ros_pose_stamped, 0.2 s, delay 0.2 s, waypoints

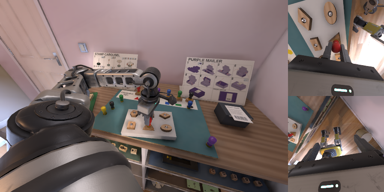R 301 -160 394, 0 0 -100, 0 -100 0, 110. L 306 281 94, 0 0 -100, -94 -34 0, 25. Base. Head 50 35. Camera 97 67 438, 53 63 -57, 76 -64 0
right_pose: {position: {x: 0.3013, y: -0.1602, z: 0.3937}, orientation: {x: 1.000, y: 0.000, z: 0.000, w: 0.000}}
right_gripper: {position: 0.1100}
left_pose: {position: {x: 0.3064, y: 0.2814, z: 0.0936}, orientation: {x: -0.820, y: 0.572, z: 0.000, w: 0.000}}
left_gripper: {position: 0.0254}
base: {forward: 0.0000, left: 0.0000, turn_left: 0.000}
head: {pan: 0.871, tilt: 0.611}

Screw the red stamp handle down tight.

right_pose: {position: {x: 0.3013, y: -0.1603, z: 0.3944}, orientation: {x: 1.000, y: 0.000, z: 0.000, w: 0.000}}
left_pose: {position: {x: 0.3062, y: 0.2814, z: 0.0934}, orientation: {x: -0.782, y: 0.624, z: 0.000, w: 0.000}}
left_gripper: {position: 0.0174}
base: {forward: -0.0006, left: 0.0000, turn_left: 0.000}
